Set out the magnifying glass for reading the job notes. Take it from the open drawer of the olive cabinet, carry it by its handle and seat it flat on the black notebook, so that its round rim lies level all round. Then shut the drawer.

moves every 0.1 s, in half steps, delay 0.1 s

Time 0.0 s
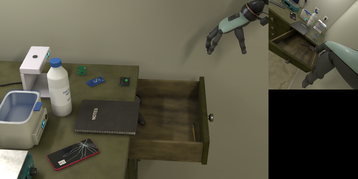C536 R575689570500600500400500508096t515488623i526605624m505606625r484606622l460602603e608615508

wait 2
Rr501490501l500498501
Rr504458494l505476507
Rr505437467l511447495
Rr503451447l512441467
Rr501480455l507464454
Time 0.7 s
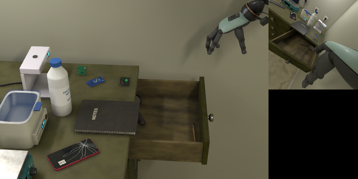C536 R575689570500600500400500508096t515488623i526605624m505606625r488560612l467572609e608615508

Rl501492467
Rr500501493l499502486
Rl500501494
R492498500r500500499
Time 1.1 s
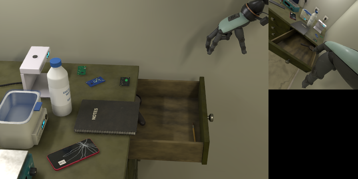C536 R575689570500600500400500508096t515488623i526605624m505606625r489540567l473538563e608615508

R479494498
R458490494
R438484494500502502500
R419480492
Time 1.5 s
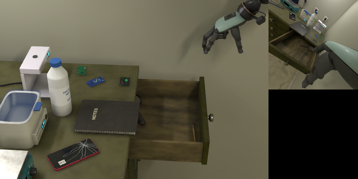C536 R570688569500600500400500508096t515488623i526605624m505606625r489540566l473538560e605616507

R410476490501502504500
R407470486
R409470486499502504500
R407472486
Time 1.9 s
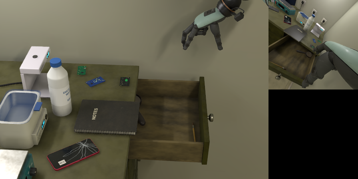C536 R551682567498600501400498509096t515488623i526605624m505606625r489540566l473537560e597619504

R408474488500502502500
R410474490501502504500
R418476488
R435480493
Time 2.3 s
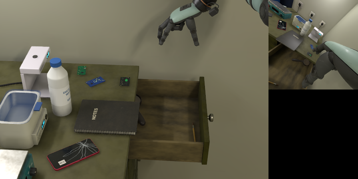C536 R530676565496600500401496511096t515488623i526605624m505606625r489540566l473537560e588619503

R456488495
R479494496500502502500
hold
R500500500
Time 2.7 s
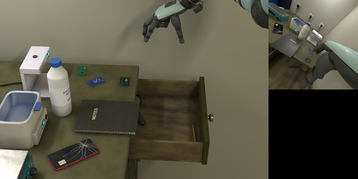C536 R519673563495600500401495511096t515488623i526605624m505606625r489540566l473537560e583619502

hold
hold
R500502500
R500510500e500508502
R500518500e500518502
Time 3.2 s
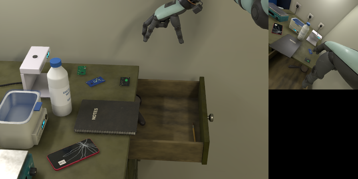C536 R519673563495600500401495512096t515488623i526605624m505606625r489540566l473537560e583619502

R500526500e500528502
R500534500e500536502
R500542500e500540500
R500548500e500540500
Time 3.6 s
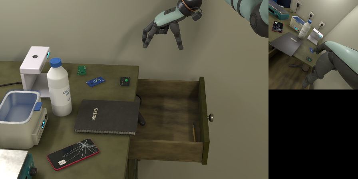C536 R519680563495600500401495512096t515488623i526605624m505606625r489540566l473537560e583625502

R500550500e500540498
R500544500e500540500
R500538500e500540500
R500538500e500540500
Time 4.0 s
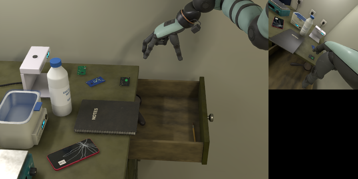C536 R519691563495600500401495512096t515488623i526605624m505606625r489540566l473537560e583634502

R500538500e500540500
R500540500e500540502
R500542500e500540500
R500540500e500540500
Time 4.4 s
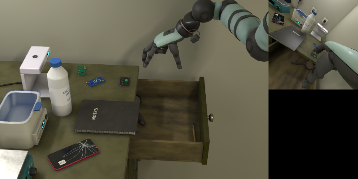C536 R519699563495600500401495512096t515488623i526605624m505606625r489540566l473537560e583643502

R500538500e500540502
R500540500e500540502
R500540500e500540500
R500540500e500540500
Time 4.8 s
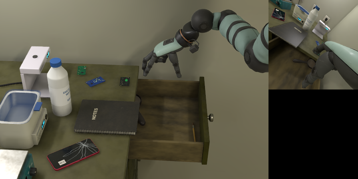C536 R519708563495600500401495512096t515488623i526605624m505606625r489540566l473537560e583652502

R500538500e500540500
R500540500e500540500
R500542500e500540500
R500538500e500540502
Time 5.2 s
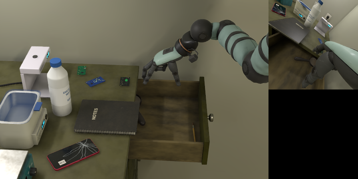C536 R519717563495600500401495512096t515488623i526605624m505606625r489540566l473537560e583661502

R500538500e500540500
R500540500e500540500
R500540500e500540500
R500538500e500540502
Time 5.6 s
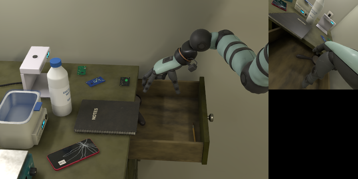C536 R519726563495600500401495512096t515488623i526605624m505606625r489540566l473537560e583670502

R500540500e500540500
R500540500e500540500
R500538500e500540502
R500532500e500540502
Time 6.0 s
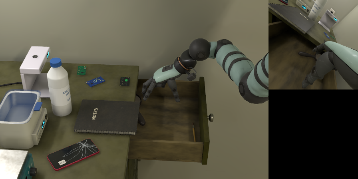C536 R519735563495600500401495512096t515488623i526605624m505606625r489540566l473537560e583679502

R500522500e501532504
R500512500e500518502
hold
R500502500
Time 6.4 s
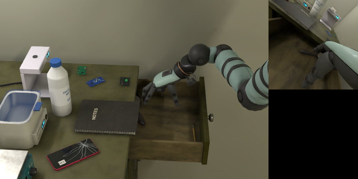C536 R519739563495600500401495512096t515488623i526605624m505606625r489540566l473537560e583685502

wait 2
R500502500
R500504500500498500500
R498508498500494502500
R494512499500492502500
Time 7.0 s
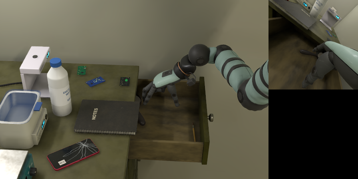C536 R519740563495600500401495511096t515488623i526605624m505606625r489540566l473537560e583685502

R489520498501488504500
R485526497501484504500
R485528497499482504500
R484524499499484504500
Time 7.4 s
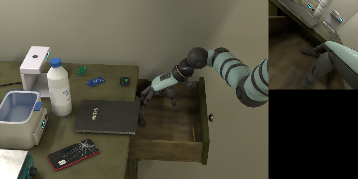C536 R517744563492600500400492502096t515488623i526605624m505606625r489540566l473537560e582683505

R482522502501486504500
R482520500500486502500
R480518500500486502500
R478516502500488500500
